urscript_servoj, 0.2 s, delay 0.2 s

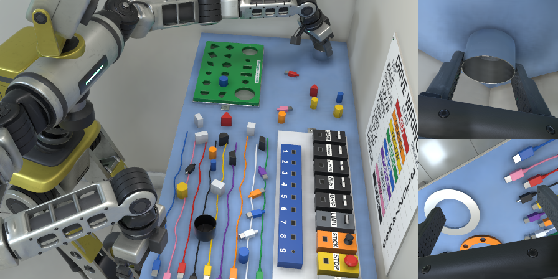R joints 100 72 -90 115 -83 97 -136, 380 -315 982, 0 0 -100, 0 100 0, 110. L joints 59 60 -42 46 51 -69 32, 519 670 886, 29 37 -88, -77 63 0, 56. Torso joints 378. Base. Camera 680 -759 1800, -26 68 -69, 93 36 0
servoj([1.7427, 1.2510, -1.5653, 2.0079, -1.4497, 1.7006, -2.3775]) # right
rq_move(0) # right
servoj([1.0311, 1.0467, -0.7402, 0.8026, 0.8859, -1.2120, 0.5556]) # left
rq_move(124) # left
set_torso([0.378])
set_base([0.000, 0.000, 0.0000])

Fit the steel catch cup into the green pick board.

servoj([0.9610, 1.2128, -0.6812, 1.1292, 1.0117, -1.3271, 0.5101]) # left
rq_move(147) # left
set_base([0.000, 0.000, 0.0004])
